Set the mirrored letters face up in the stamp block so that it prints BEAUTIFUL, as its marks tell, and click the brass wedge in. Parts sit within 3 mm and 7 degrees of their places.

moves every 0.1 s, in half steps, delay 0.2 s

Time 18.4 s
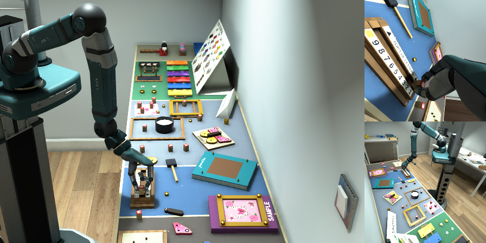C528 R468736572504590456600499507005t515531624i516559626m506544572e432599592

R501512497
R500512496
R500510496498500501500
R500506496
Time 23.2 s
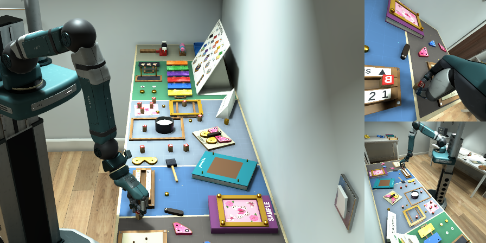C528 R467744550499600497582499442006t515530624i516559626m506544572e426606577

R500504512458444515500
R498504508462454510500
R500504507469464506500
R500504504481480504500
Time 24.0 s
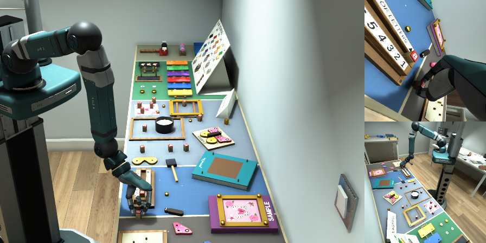C528 R467745551496590456600500492006t515530624i516559626m506544572e430609579

R499460503500500500500
R502436515500498500500
R503426533500494500500
R506438566503488501500
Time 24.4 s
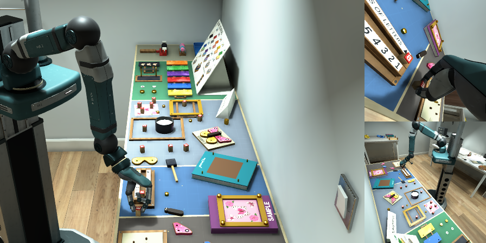C528 R467740551497590456600500492006t515530624i516559626m506544572e429605580

R506464595503482501500
R504494604503480501500
R501514594503482501500
R501530562503488501500
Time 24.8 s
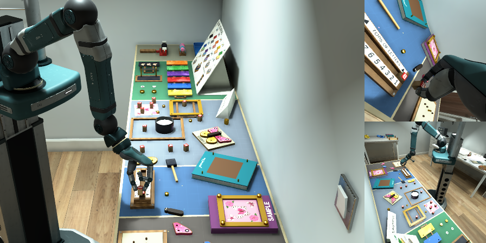C528 R468729566501590457600500502006t515530624i516559626m506544572e427593589

R503536529
R502526508
R501510502
hold
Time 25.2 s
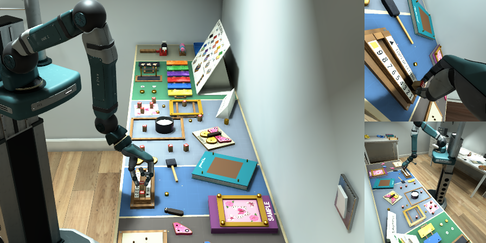C528 R468736576503591458600501509006t515530624i516559626m506544572e432598594

hold
R499504498498500497500
R499508498497500495500
R499512498
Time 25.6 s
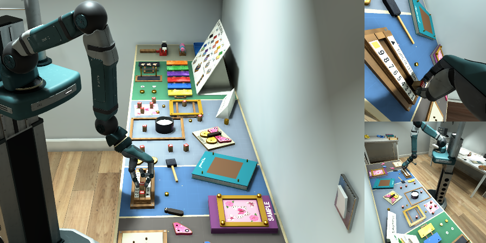C528 R468736576503591458600500509006t515530624i516559626m506544572e433598595

R499512498
R498512497
R500512496499500498500
R500510496
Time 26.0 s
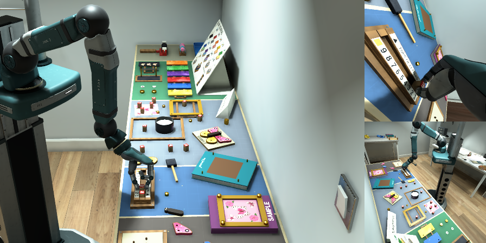C528 R468738576505590457600498509006t515530624i516559626m506544572e434601593

R500508496
R501502497500500500500
hold
hold
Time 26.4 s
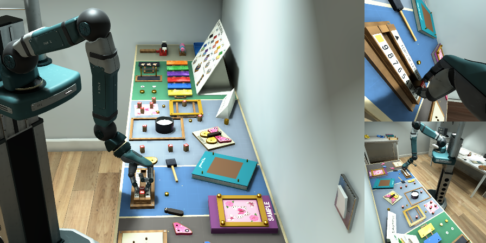C528 R468740575506590457600498509006t515530624i516559626m506544572e435603593

R500502500t500501500i500499500
Rt501500500i500501500
R500502500t500498500i500502500
R500502500t500496500i500504500
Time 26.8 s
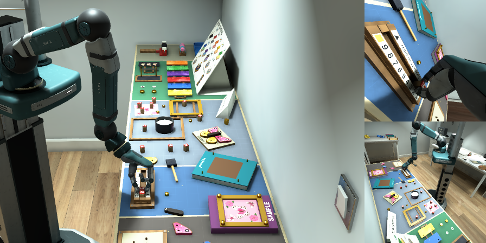C528 R468740575506590457600498509006t515530624i516559626m506544572e435603593

R500500500t499491500i499511500m500500501
R500492500t499494500
R500472500t500498500m500500502
R501454509i500502499
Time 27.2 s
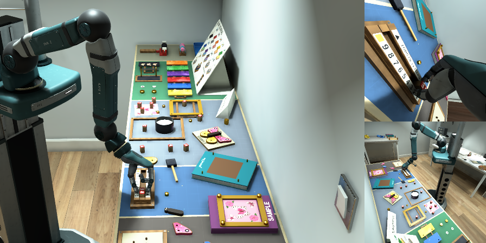C528 R468740575506590457600498509018t515523624i515568626m506544573e435603593

R507440537504496500500t500501500
R516436572510492501500
R518454605514488501500
R517478626517486502500
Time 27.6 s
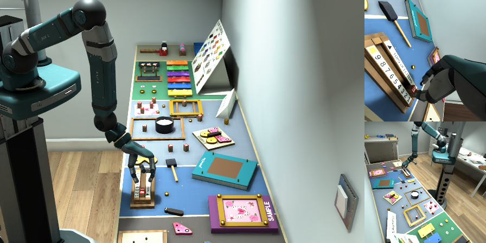C528 R470729582507591460599497511018t515524624i515570625m506544574e430592599

R510494635518484503500
R503498639518484503500
R493500640518484503500
R484500641519486505500
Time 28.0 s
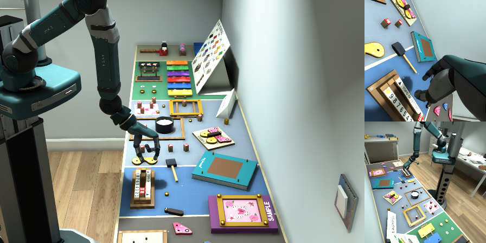C528 R472726605509595470598497520018t515524624i515570625m506544574e431588611

R474502639518486508500
R469508635517486509500
R464530622514486508500
R464550602513488506500
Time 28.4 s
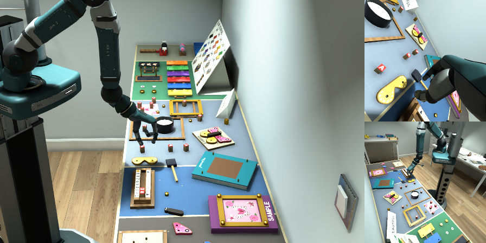C528 R468726632507598482595498530018t515524624i515570625m506544574e431586627

R473560566
R487556533504496502500
R495536512
hold
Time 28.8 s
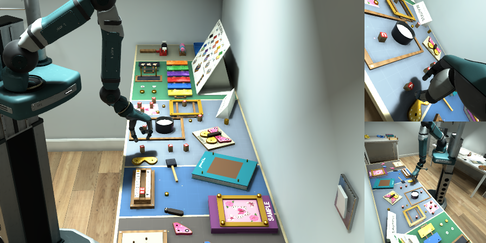C528 R462737649504599490593500536018t515524624i515570625m506544574e436596641

hold
hold
R500514500t500504500i500497500
R502526499500502500500
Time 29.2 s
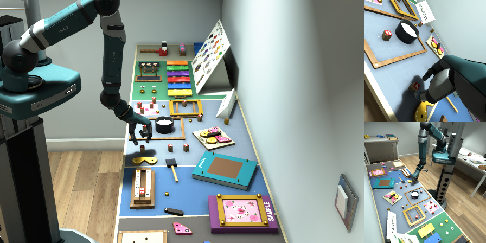C528 R462739650504599490593500537018t515524624i515570625m506544574e437598642

R502528499t500504500
R500522500t500504500i500497500
R500512500500500500500t500504500i500497500
Rt500504500i500497500
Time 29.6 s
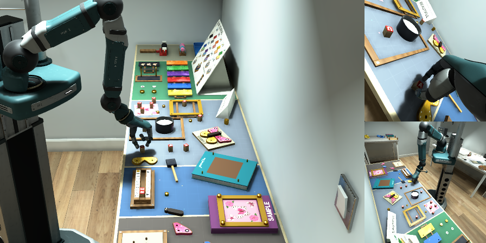C528 R462744650504599490593500536012t515528624i515567625m506544574e439603642

Rt500503500i500497500
R500500500499498498500t500504500i500497500
R498500501493488495500i500497500
R498502504484476493500t500504500i500497500
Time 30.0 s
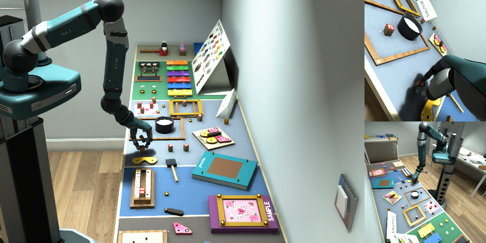C528 R462744650504599490593500537006t515533624i516563625m506544574e440603642

R496504505476462486500t500500499i499500500
R494504506471454482500t500501500i500499500m500500499
R493504504473458481500m500500498
R495504503479468484500t500502500i500498500
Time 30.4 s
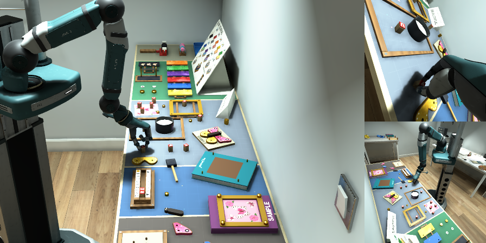C528 R462745650514597479584499554005t515534624i515563625m506544574e440604644

R497502502488482491500m500500498
Ri500497499
Rt500503499
R500500500500500500500
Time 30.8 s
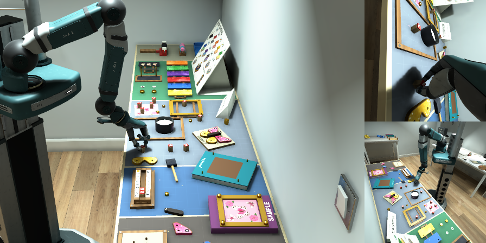C528 R462745650528592471572500569004t515534625i515562626m506544572e441607646

R500496500
R500476500
R501450497
R507418484500504500500
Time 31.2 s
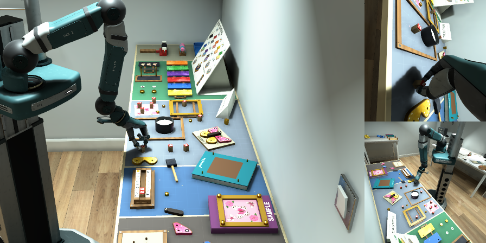C528 R462743650528592471572500569004t515534624i515562625m506544571e440606646

R514400464500510500500
R525414428500522500500
R534444395500530500500
R537474371500536500500
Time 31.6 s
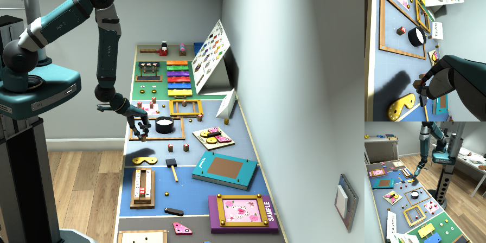C528 R464726643526592469577500564004t515534624i515562625m506544571e431588638

R532490362497536499500
R521498356497538499500
R510502353497538499500
R499504353498538501500
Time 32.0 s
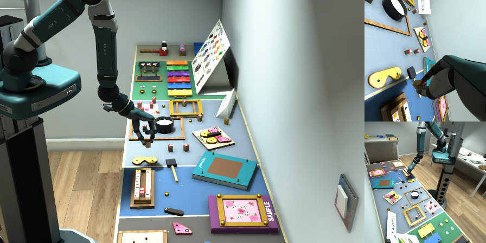C528 R470722617517592464590500543004t515534624i515562625m506544571e429585621

R491508355497536499500
R484528368497532499500
R482550388497528499500
R487562429498518501500
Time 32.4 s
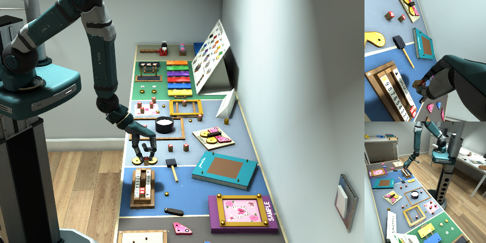C528 R470723593509591460598500522004t515534624i515562625m506544571e428585609

R493560467
R497538490
hold
hold
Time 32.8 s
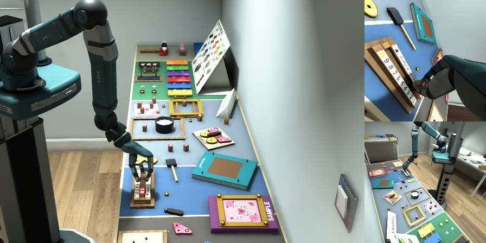C528 R467735581504591459599501512004t515534624i515562625m506544571e433597597

hold
R498506497502502499500
R497510495502504499500
R498514497502504499500
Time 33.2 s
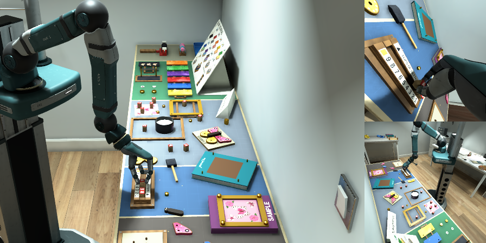C528 R467735581504591459599501511004t515534624i515562625m506544571e433597597

R501512497
R501512497
R500510496
R500510496
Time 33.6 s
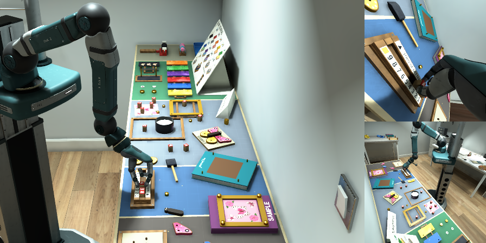C528 R467738580504591460600500509004t515534624i515562625m506544571e434600595

R500506496
R499504498
hold
hold
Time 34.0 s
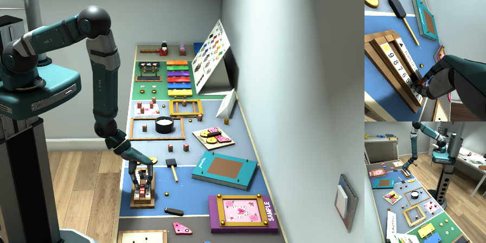C528 R467740579504591460600500509004t515534624i515562625m506544571e435602595

hold
Rt500501500i500499500
R500502500t500501500i500499500
Rt500498500i500502500
R499502498t500496500i500504500
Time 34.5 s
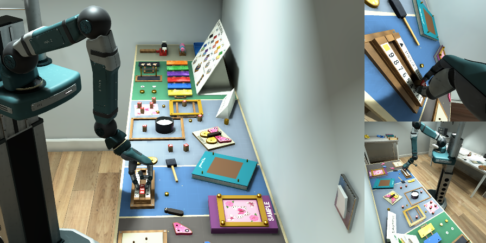C528 R467740579504591460600500509004t515534624i515562625m506544571e435602595

R499498498t500487500i500511500m500500501
R500492500i500509500m500500502
R501474502t500492500i500505500
R503456505500498500500
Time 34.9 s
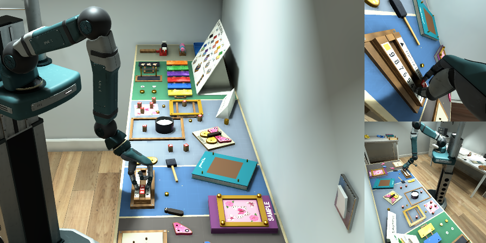C528 R467740579504591460600500509015t515527625i515570626m507544572e435602595

R523438524498490501500m500500501
R545434550497482499500
R564454579497474499500
R573480599497468499500
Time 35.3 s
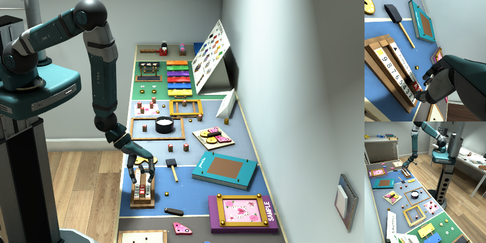C528 R469732581505591459599500512022t515522624i515572626m507544573e432594598

R575496611496466498500
R570498619496466498500
R560500625496466498500
R553500629496466498500
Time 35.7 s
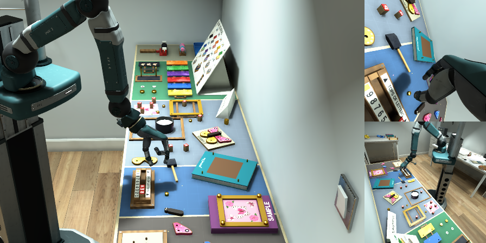C528 R485726602515590459594500535022t515521624i515572626m507544574e433591615

R547502630498468497500
R542500633498468497500
R531500634498468497500
R524500638499470498500
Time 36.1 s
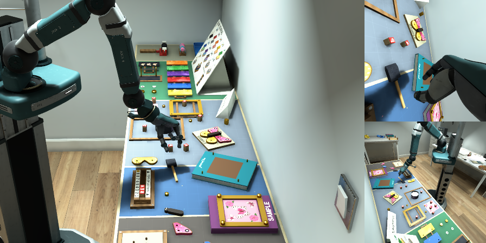C528 R496726627526589461583500555022t515521624i515572626m507544574e436593629

R517500638499470498500
R511500639498470497500
R503500639498470497500
R496500638498470497500
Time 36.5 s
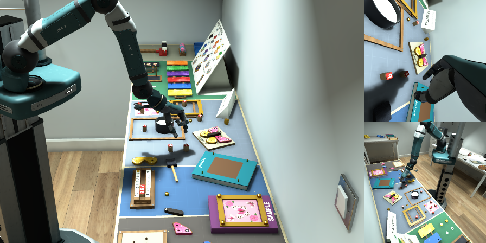C528 R501726650534588466571500570022t515521624i515572626m507544574e436595639

R489500638498472497500
R482500637501472497500
R475500637501472497500
R469500635500472496500
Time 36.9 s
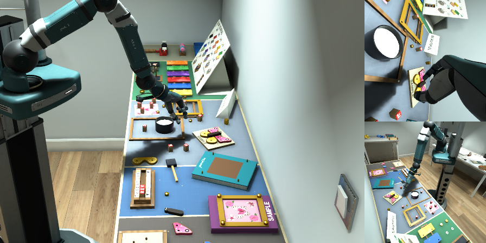C528 R501726681543586473553500585022t515521624i515572626m507544574e432598656

R463500632498472497500
R457500631499474498500
R452498629501474497500
R446500628500474496500
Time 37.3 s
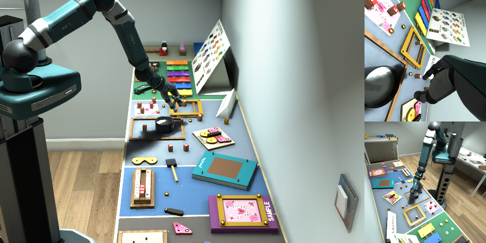C528 R496726705549585480538500593022t515521624i515572626m507544574e429601665

R440500624500474496500
R433500621501474497500
R429502617501474497500
R426510612501476497500
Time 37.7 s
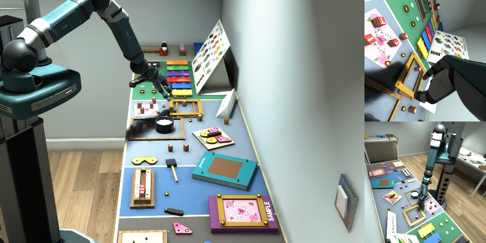C528 R486726730554584489520500598022t515521624i515572626m507544574e422604677

R430530600501478497500
R438550584501480497500
R458558552
R477552525500494500500
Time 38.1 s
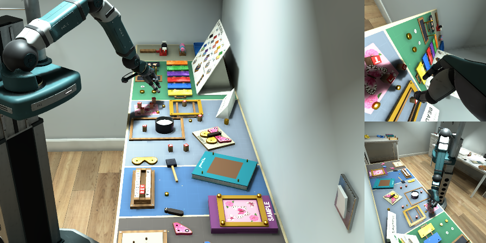C528 R471730755557582499501500600022t515521624i515572626m507544574e414613689

R492532507
R497512502
hold
R497500499
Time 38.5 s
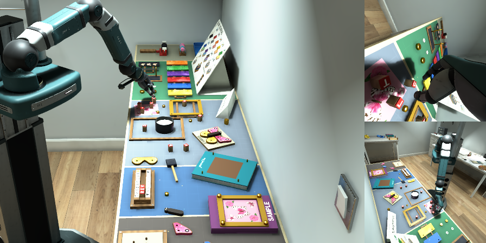C528 R467739760557582501497500600022t515521624i515572626m507544574e413619692

hold
hold
R502512499t501505500i500495500
R502524499
R502528499t500505500i500494500
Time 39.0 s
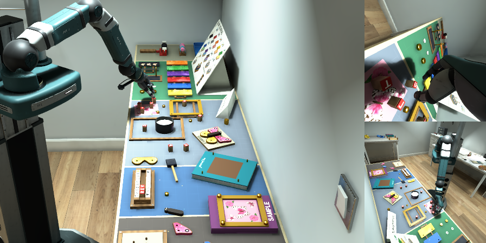C528 R467739760557582501497500600022t515521624i515572626m507544574e413620692

R500520500t500504500i500494500
R499512498t500504500i500494500
Rt500504500i500494500
Rt500504500i501494500
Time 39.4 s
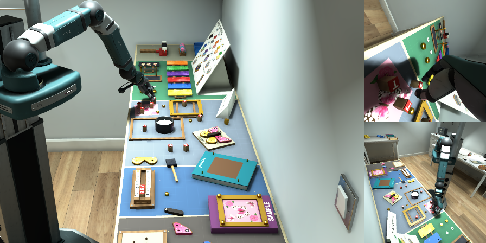C528 R467744760557582501497500600012t515528624i515565626m507544574e414624692

R500498500501502502500t500504500i501494500
R503498501501510513500t499502500
R505500501502522527500t500502499i500497499m500500499
R508500502504536539500
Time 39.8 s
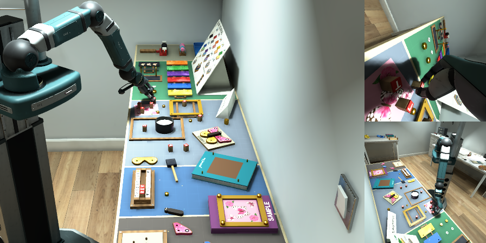C528 R467744760557582501498500600006t516531625i516560626m507544574e414624692

R508500502507544544500m500500498
R507500500508544539500i500499499
R506500499507536528500
R503500498504520516500
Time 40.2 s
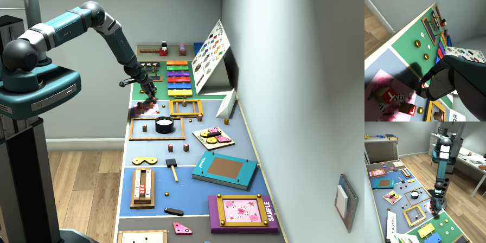C528 R468745760531595493524500597006t515530624i516559626m507544573e416624691

hold
hold
R500478500
R502452499500500500500
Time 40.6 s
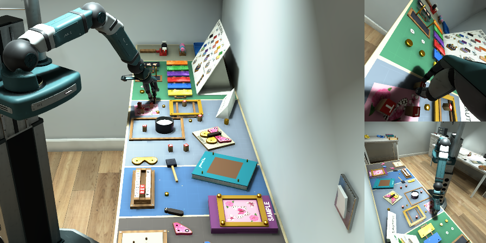C528 R468745760520598492536500593006t515531624i516559625m507544572e416624691

R509418488500502500500
R520404470500506500500
R541412442500512500500
R559438413500518500500
